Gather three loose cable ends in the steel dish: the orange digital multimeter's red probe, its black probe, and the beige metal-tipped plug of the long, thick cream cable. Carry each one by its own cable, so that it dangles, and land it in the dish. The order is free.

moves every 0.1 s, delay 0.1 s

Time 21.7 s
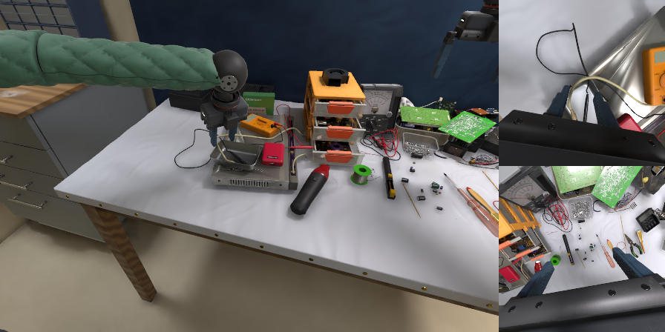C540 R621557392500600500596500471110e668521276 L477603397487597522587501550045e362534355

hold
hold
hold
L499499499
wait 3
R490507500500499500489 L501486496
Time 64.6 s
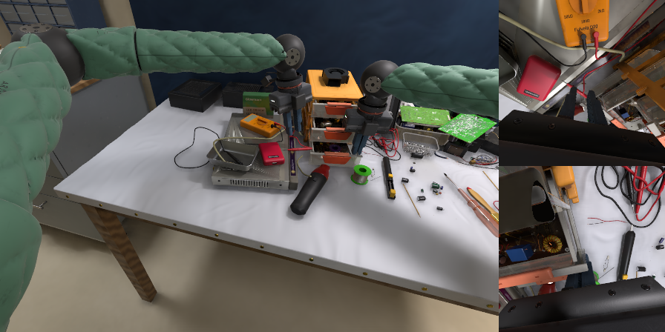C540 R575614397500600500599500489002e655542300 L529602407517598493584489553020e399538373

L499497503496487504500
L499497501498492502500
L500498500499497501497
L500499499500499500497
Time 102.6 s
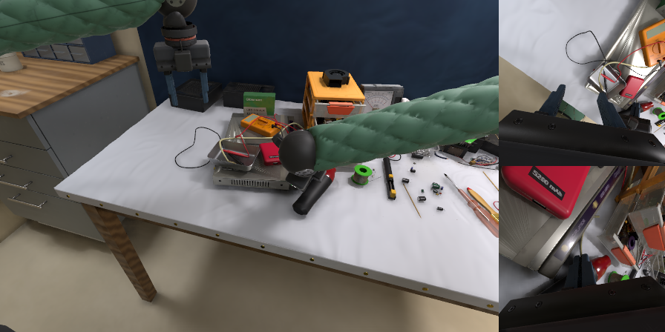C540 R539619377531578555552438559003e633526317 L461570388500600500598500520060e346532340

R500498499
R499494499
R498489498
R498485498
R498484497
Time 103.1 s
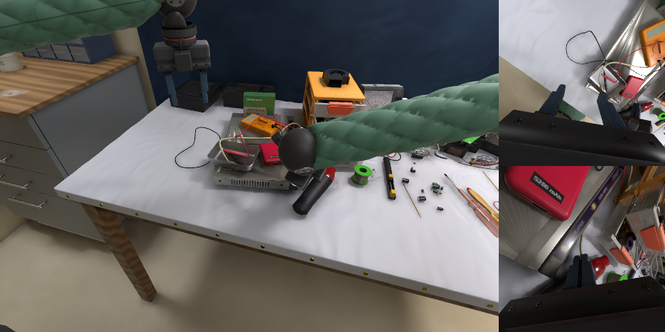C540 R538617377530578555552438559003e633525317 L461570388500600499598500520060e346532340

R498485497e496492500
R498487498
R499490499
hold
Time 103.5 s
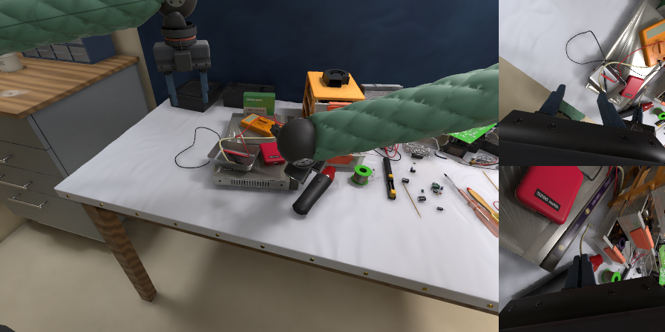C540 R537612377531578555552438559003e633521316 L461570388500600500598500520060e346532340

hold
hold
R499499499501504503500
R497499499502507507500
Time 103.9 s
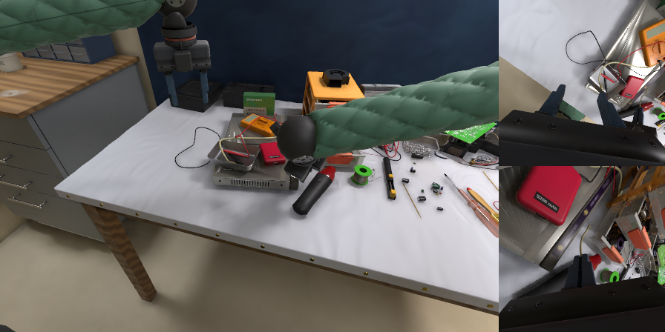C540 R537611377531578555552438558003e633520316 L461570388500600499598500520060e346532340

R496499500503511511500
R495499500503513513500
R494499500504514514500
R494500500505513513500
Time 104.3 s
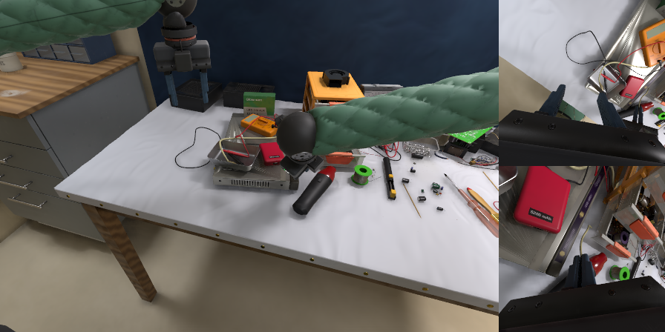C540 R535611377527580553570446546003e635525316 L461570388500600500598500520060e346532340

R494499501505514513500e502518503
R494499501505514513500e501516503
R494498502506514513500e501518503
R495499502506514513500e503519502
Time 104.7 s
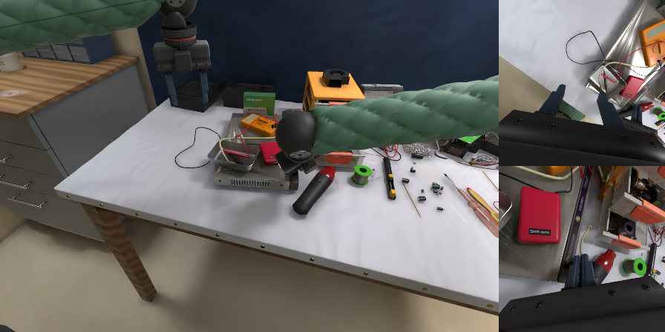C540 R532611378523581554587458526003e636532317 L461570388500600500598500520060e346532340

R495500502506514512500e502519503
R494499502507514512500e500520504
R494500501507514512500e499519504
R494499502507515512500
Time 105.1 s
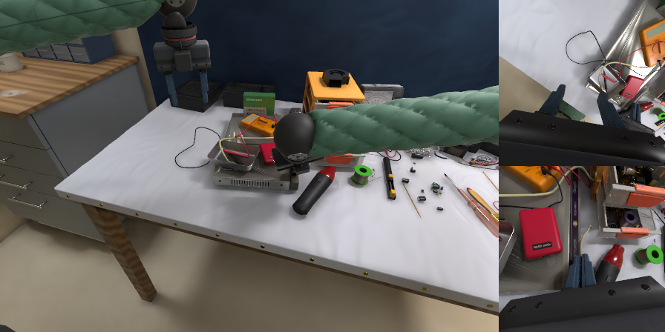C540 R530611379520580557596473504003e637538317 L461570388500600500598500520060e346532340

R495500502507513510500
R495500502507512508500
R497501500507508505500
R498501498506503501500
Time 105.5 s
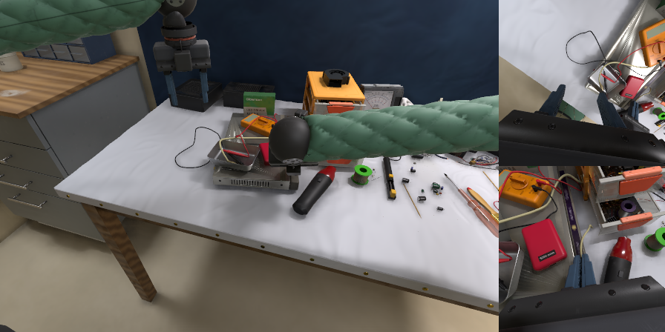C540 R527612380520577561598487484003e637544319 L461570388500600500598500520060e346532340

hold
hold
hold
R500498499500500500510
hold
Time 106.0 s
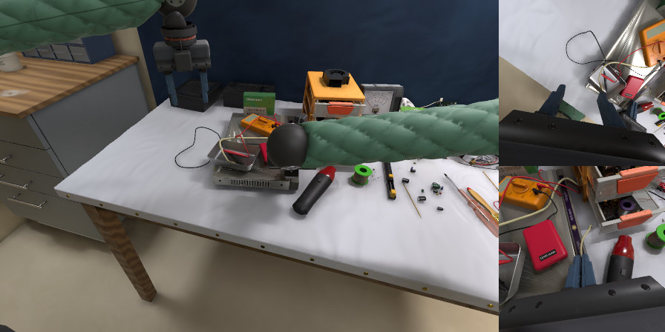C540 R527612380521574564598487483003e636546320 L461570388500600500598500520060e346532340

R501498499
R501498499
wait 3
R500497498
R500489496
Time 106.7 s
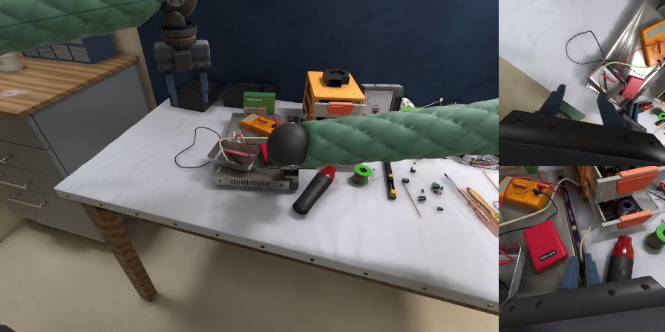C540 R527612380521574564598487483013e636546320 L461570388500600500598500520060e346532340

R501480493e501490498
R503473490499500500500e502485496
R506471488497499500508e508484492
R518471486492496501500e522485480
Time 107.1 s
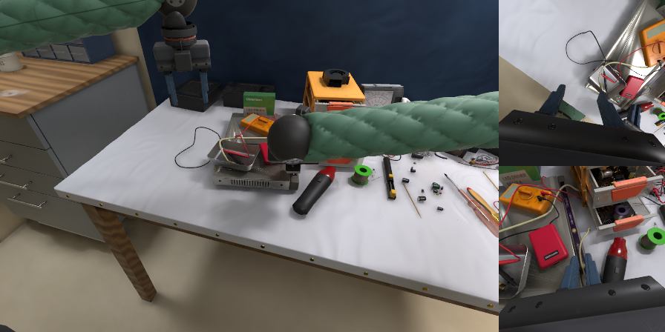C540 R527606378521574563598487483013e637541318 L461570388500600499598500520060e346532340

R531474483487494502516
R540475481483492503500
R541476481483492503525 L502498498
R541477481482492502500e534493462
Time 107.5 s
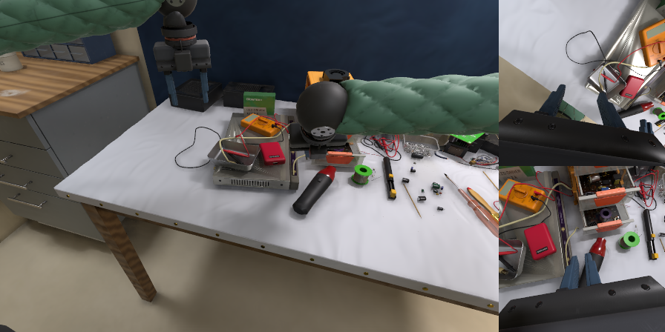C540 R538595372515584552599487493013e649535306 L461569388500600500598500520060e346532340

R540478481482492502516e528494465 L500499499
R540476481482492502500e528497465
R541476480482492503508e526501466
R542476480482492503500e521499469
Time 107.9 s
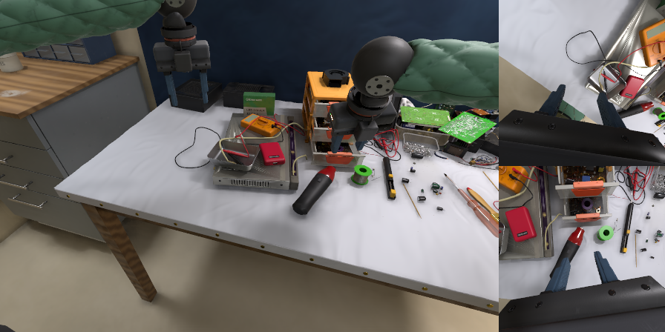C540 R554586364507595531599490507046e662532290 L461570388500600500598500520060e346532340

R542476480482492502506
R538477482484492502500
R533480484486493502500
R520488490491496501500
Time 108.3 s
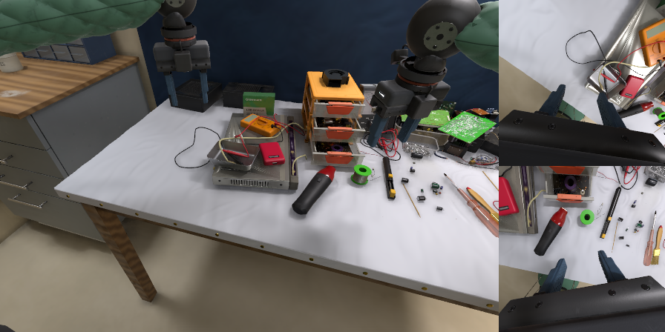C539 R570576357501600508598498520060e670531278 L461570389500600500598500520060e345532341

hold
hold
hold
hold
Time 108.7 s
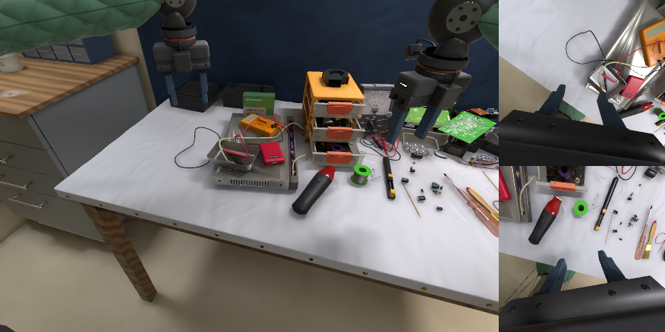C540 R575573354500600500597500524060e672532275 L461570389500600499598500520060e345532340

R501499498
hold
hold
hold
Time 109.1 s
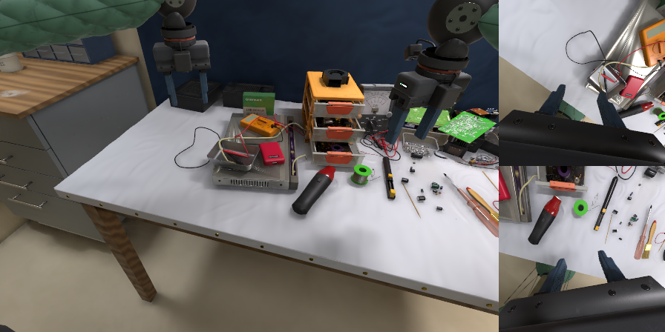C540 R575573354500600500597500524060e672531275 L461570389500600500598500520060e345532340

hold
hold
hold
hold
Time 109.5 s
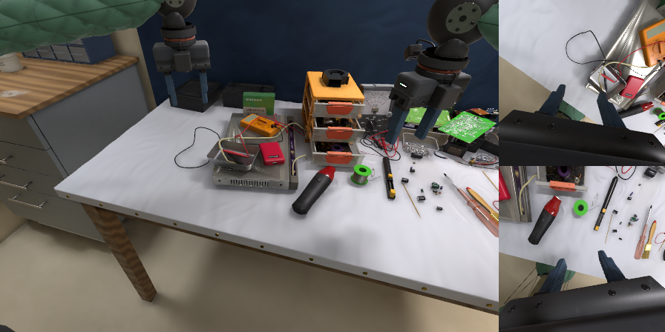C540 R575573354500600500597500524060e672531275 L461570389500600500598500520060e345532340

done
